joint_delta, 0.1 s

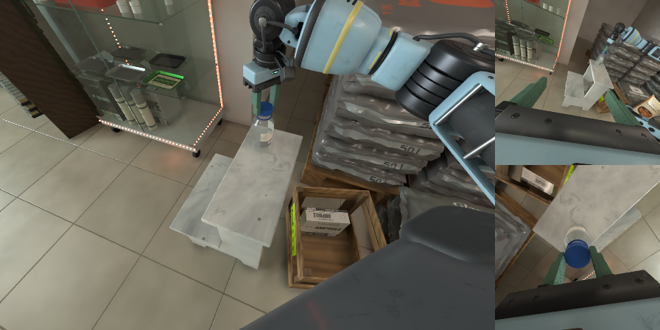R joints 128 36 -77 74 -97 98 -154, 672 -259 661, 0 0 -100, -20 98 0, 45. L joints 16 50 64 115 -55 83 -39, 409 458 784, 59 -74 -31, -75 -65 14, 110. Torso joints 125. Camera 278 -30 997, 55 -25 -80, -41 -91 0

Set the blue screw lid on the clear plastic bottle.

R495500499501498495500490
